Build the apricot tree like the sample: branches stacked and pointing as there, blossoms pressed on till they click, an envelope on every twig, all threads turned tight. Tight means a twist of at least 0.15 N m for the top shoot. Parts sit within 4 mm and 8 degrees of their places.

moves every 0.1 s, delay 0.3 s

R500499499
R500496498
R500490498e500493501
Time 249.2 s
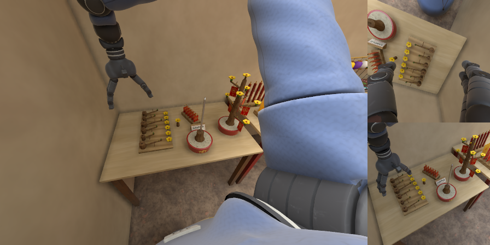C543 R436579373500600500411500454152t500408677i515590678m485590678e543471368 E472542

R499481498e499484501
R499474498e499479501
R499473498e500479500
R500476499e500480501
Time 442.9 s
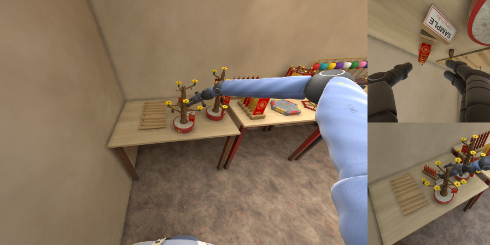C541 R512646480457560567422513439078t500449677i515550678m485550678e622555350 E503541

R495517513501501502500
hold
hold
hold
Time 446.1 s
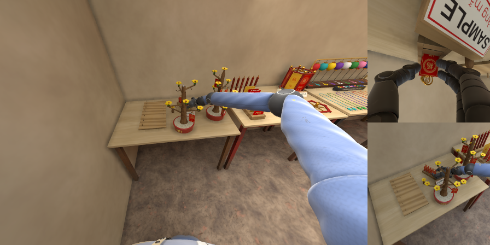C541 R506665498455556569420508441037t500470676i515526677m485532678e605573357 E503541

R499495499
R499483499
R500470498e505484499
R503462492501501501500e512480498
R506460486501502501500
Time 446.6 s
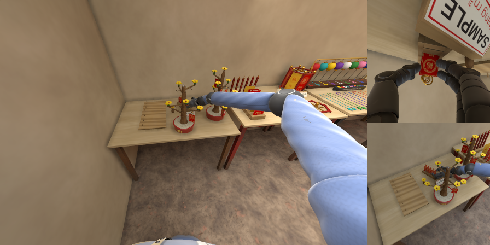C541 R506662498455556569420508441037t500470676i515526677m485532678e606571357 E503541

R512459477501503501500
R514456469502504501500
R518456463502504502500e540478480
R519455459502505502500e540477478
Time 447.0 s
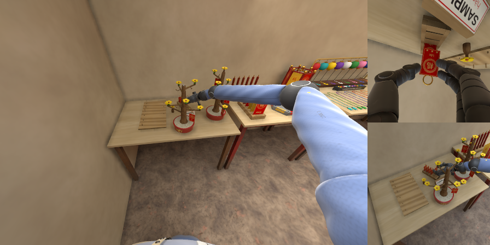C541 R509645492456555571418508443037t500470676i515526677m485532678e616560353 E503541

R521456457501508500500e536474477
R521459456499510497500
R519464454497512494500
R517466452496512492500e510467489
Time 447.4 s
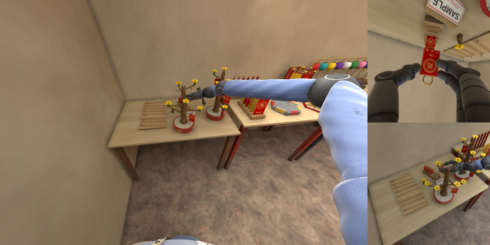C541 R516631478460552576414508449037t500470676i515526677m485532678e629554346 E503541

R511470447497510492500e506468491
R507472444498507493500e506470490
R504476441498503494500e507474489
R502477441498501495500e506474489
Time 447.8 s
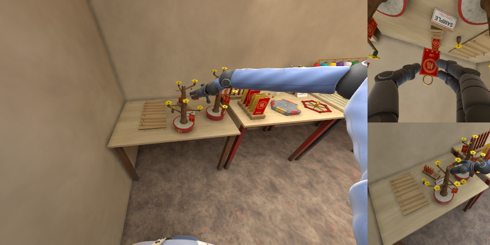C541 R525614456479557580408515465037t500470676i515526677m485532678e639537338 E503541

R501478441498501495500
R499480441498502495500
R497491444495504495500e487473502
R494503448492506495500e473470511
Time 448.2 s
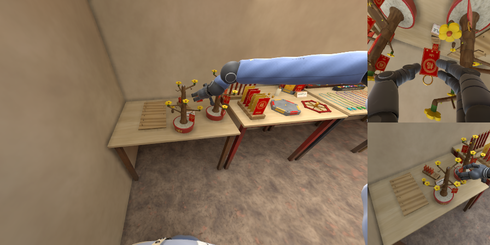C541 R527604431485559579408520467037t500470676i515526677m485532678e643526333 E503541

R491518453490510494500e456472523
R488532457487513494500e441478532
R484540463487516494500e430487538
R482540472488516495500e428494535
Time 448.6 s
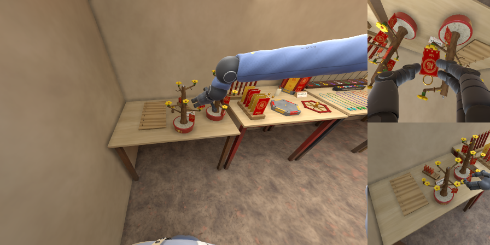C541 R526606409494566575407523472037t500470676i515526677m485532678e633514337 E503541

R475535486492515497500e428494530
R470529500495513498500e428490524
R464522515499510499500e436500521
R459518526501508501500e440500516
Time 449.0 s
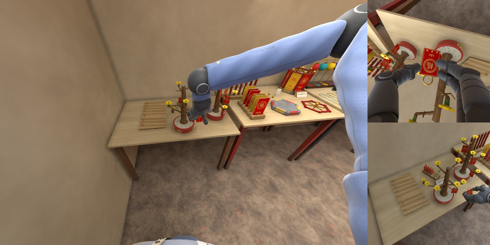C541 R519622398512576564404525488037t500470676i515526677m485532678e604509350 E503541

R456517532503508503500e440500512
R452516534505508504500e441509512
R448516532507509505500e441521513
R446516528509510506500e438527512
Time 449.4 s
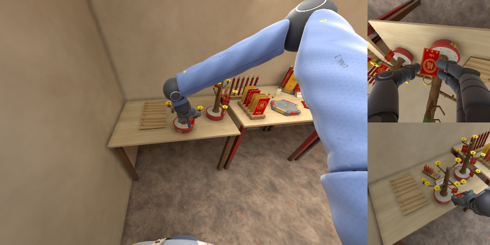C541 R504631408520576562403524502037t500470676i515526677m485532678e576508357 E503541

R447515524511511507500e438529509
R450515520511511507500e441531506
R460513518510509506500e447521501
R474512516508506504500e456507496
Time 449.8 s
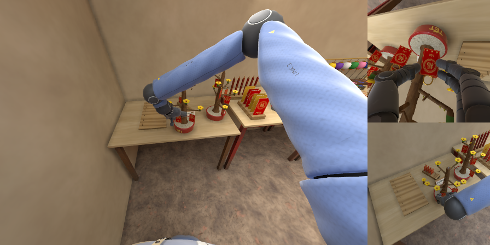C541 R482638420524570567403515519037t500470676i515526677m485532678e550517361 E503541

R489510516505503502500e475504497
R500509514e495508501
R505506511e504506502
hold
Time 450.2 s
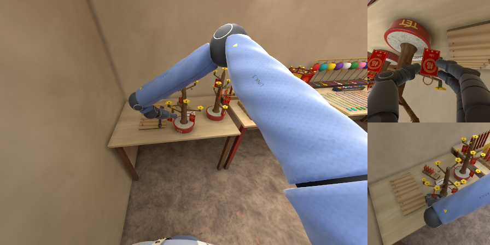C541 R471644428527564571405507530037t500470676i515526677m485532678e532521360 E503541

R500499500
hold
hold
R502500503
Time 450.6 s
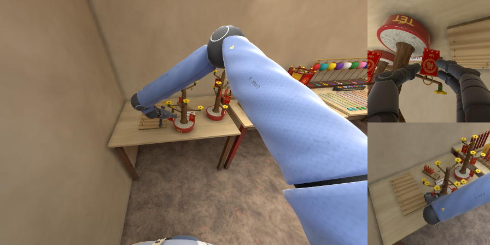C541 R472645431527564572405506530037t500470676i515526677m485532678e532522360 E503541

R505501508500499500500
R506502510500498500500
R506503509
R504505508
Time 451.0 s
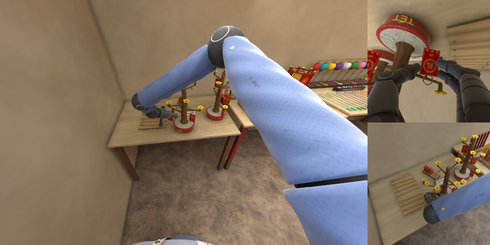C541 R473646433527564572405506530037t500470676i515526677m485532678e533523361 E503541

R503507507
R502507506
R503507506
R502504504
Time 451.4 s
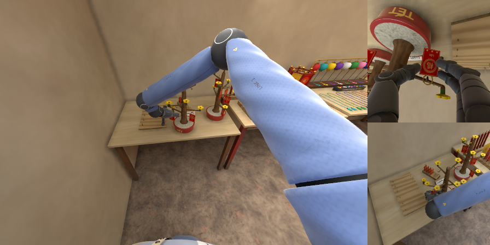C541 R475648437526564572404507528037t500470676i515526677m485532678e536525362 E503541

hold
hold
Rt500502500
Rt500501500m500497500
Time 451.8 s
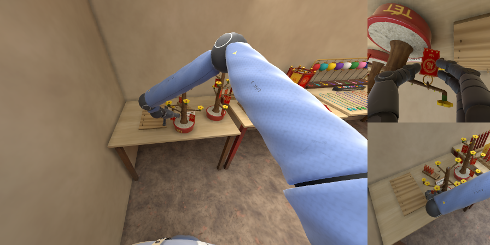C541 R476651439526564572404506528037t500470676i515526677m485532678e536527362 E503541

Rt500500499m500501500
R500498499500500499500t500499500i500502500m500502500
Rt500497500i500503500m500503500
Rt500496500i500505500m500503500
R499499499i500505500
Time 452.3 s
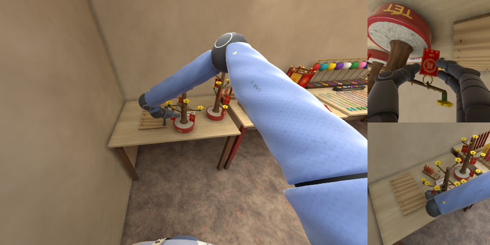C541 R476651439526564572404506528038t500469676i515526677m485533678e536527362 E503541

Rt500498500i500505501m500500499
Rm500499500
Rt500499500i500503501
hold
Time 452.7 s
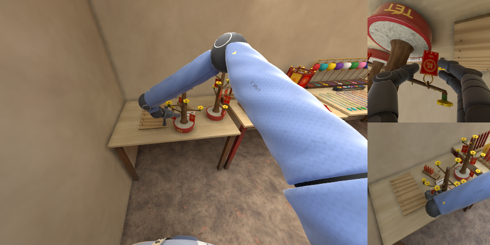C541 R476651439526564572404507528046t500465676i515531677m485536678e536527362 E503541

hold
hold
hold
R496495493t500496500i500504500m500503500
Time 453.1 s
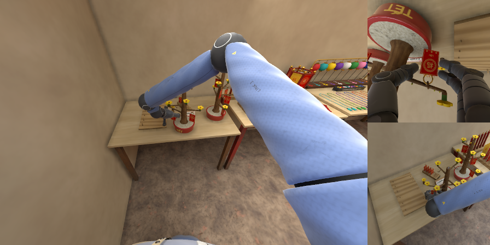C541 R476651439526564572404507528048t500464676i515534678m485535678e536527362 E503541

R494491485t500488500i500512500m500512500e496494498
R497488479501498500500t500486500i500514500m500515500e500490498
R504488476502496500500i500511500e507487498
R517489471503494499500e518483498
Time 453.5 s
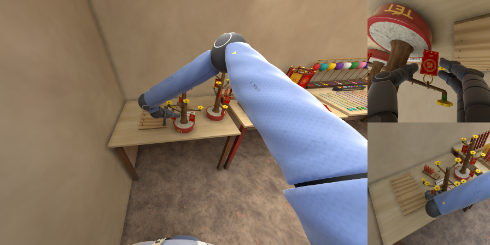C541 R475650437526564572404507528052t500462676i515537678m485536678e535525362 E503541

R528491467503491499500m500502500
R539491466504488498500
R547492466505487499500e547478496
R546489472503489501500e549470491
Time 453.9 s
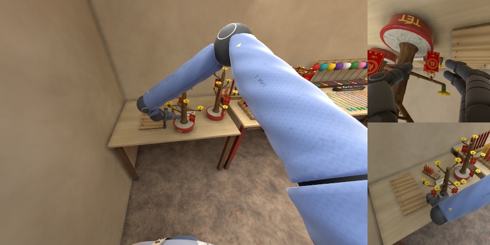C541 R479645426521562576403507521077t500450676i515549678m485549678e542517361 E503541

R543485479501490503500e562472488
R537483486498492505500e577479486
R531482492496494506500e584486483
R527481496496494507500e585490478
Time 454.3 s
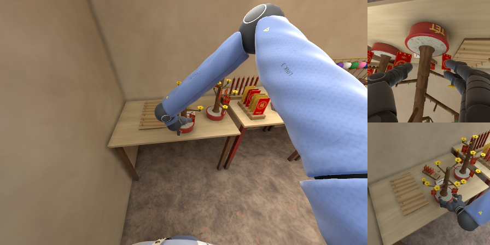C541 R497641414507557582400505504078t500449676i515550678m485550678e563506357 E503541

R526481497496494508500e586494473
R527479498495494508500e580489467
R526477500495494508500e571483462
R526476502495494509500e571490459
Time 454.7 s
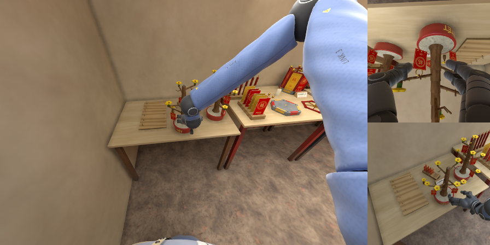C541 R510634410494561579400496495078t500449676i515550678m485550678e596500349 E503541

R525475507497493507500e572502460
R524473516500490503500e571518463
R517474529503489498500e561532474
R508480543505489492500e539544493
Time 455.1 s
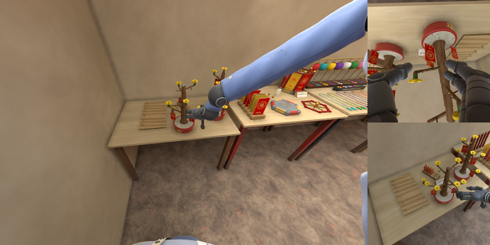C541 R521626410481564574402484488078t500449676i515550678m485550678e624495333 E503541

R500488553505490489500e519547508
R496497557504489488500e501534515
R495505556503489490500e490521517
R493513554504488494500e487520518
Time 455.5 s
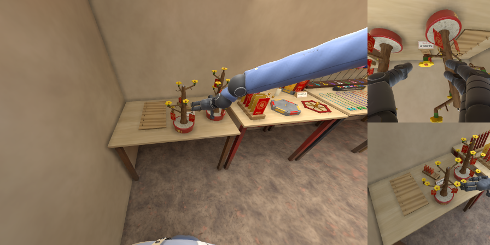C541 R526617425474563573404492473078t500449676i515550678m485550678e639509329 E503541

R491521552505487497500e488527519
R489529549506488500500e487534521
R485534547506491501500
R482536545505494501500
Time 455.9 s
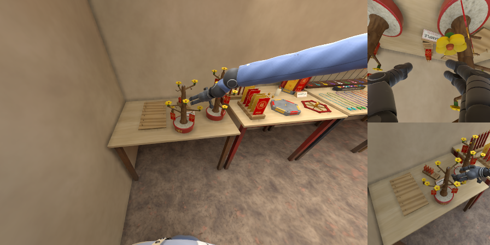C541 R525621448469563571410505457078t500449676i515550678m485550678e634517336 E503541

R481536544504496501500e470538527
R481536543503497502500e468540526
R480536543502497502500e466541524
R481536543503497501500e461541524
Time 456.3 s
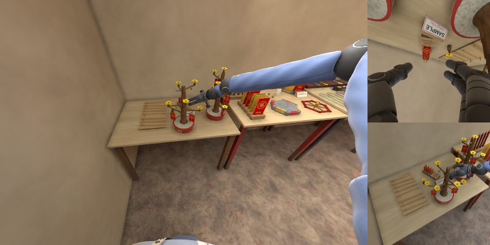C541 R519633465461559571415507447078t500449676i515550678m485550678e627529344 E503541

R480536543503497501500
R480537543503498501500
R483530534502499501500
R490515517
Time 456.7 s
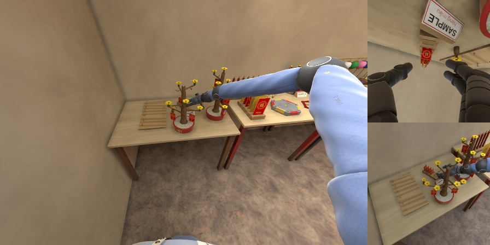C541 R511651487456556570419508442078t500449676i515550678m485550678e609548356 E503541

hold
R499497499501500500500
hold
hold
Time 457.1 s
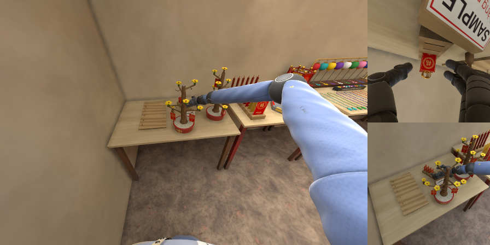C541 R506661498454555570420508441078t500449676i515550678m485550678e600558359 E503541

hold
R495502505499500499500t500504500i500497500m500497500
R491505511497500498500t500512500i500488500m500488500e482518505
R489507514t500512500i500488500
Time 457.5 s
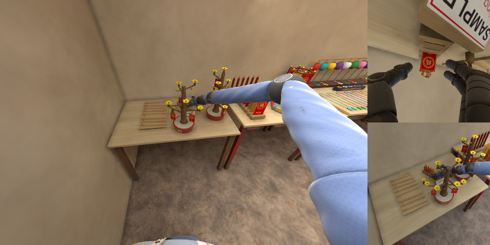C541 R506661499454554570420508441078t500449676i515550678m485550678e600558360 E503541

R492506513t500512500i500488500m500488500
R495503507t500512500i500488500m500488500
Rt500501500i500499500m500498500
Rt500504499i500496499m500496499
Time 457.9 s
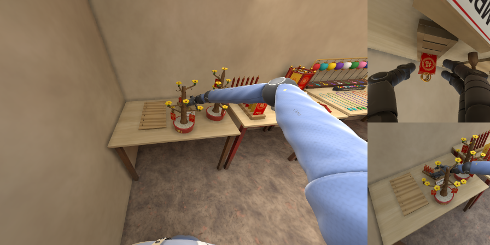C541 R503664503455557568420508441057t500460676i515539678m485540678e593564362 E503541

Rt500501500i500499500m500499500
Rt500504499i500496499m500496499
Rt500504500
hold
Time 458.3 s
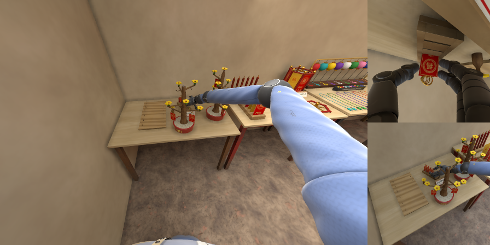C541 R502665505455557569420508441043t500467676i515533678m485533678e592564362 E503541

Rm500497500
Ri500498500
Rt500503499m500496499
hold
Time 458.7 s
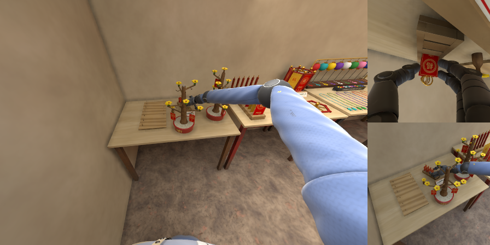C541 R502665505455557569420508441040t500469676i515530677m485532678e592564362 E503541

hold
R499484499
R500469498t500504499
R502459493503500502500
R504461484506499504500e529486491
